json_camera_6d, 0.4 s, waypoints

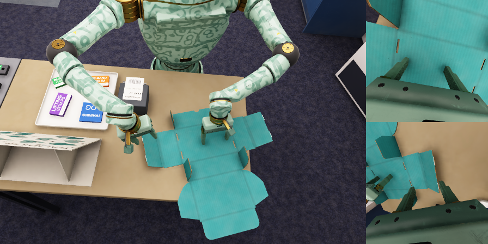R -135 59 942, 24 40 88, -94 32 11, 60. L 132 70 1069, 0 68 74, -97 17 -16, 90. Base. Camera 1745, 6 -46 -88
{"right": {"position": [-0.135, 0.059, 0.942], "rotation": [0.240, 0.858, -0.454, -0.941, 0.320, 0.108], "gripper": 0.060}, "left": {"position": [0.132, 0.070, 1.069], "rotation": [0.236, 0.717, -0.656, -0.972, 0.173, -0.161], "gripper": 0.090}, "base": [0.000, 0.000, 0.000]}

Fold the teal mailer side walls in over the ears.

{"right": {"position": [-0.104, -0.021, 0.941], "rotation": [0.246, 0.874, -0.419, -0.968, 0.246, -0.056], "gripper": 0.060}, "left": {"position": [0.131, 0.067, 1.075], "rotation": [0.238, 0.719, -0.653, -0.971, 0.177, -0.160], "gripper": 0.090}, "base": [0.000, 0.000, -0.001]}
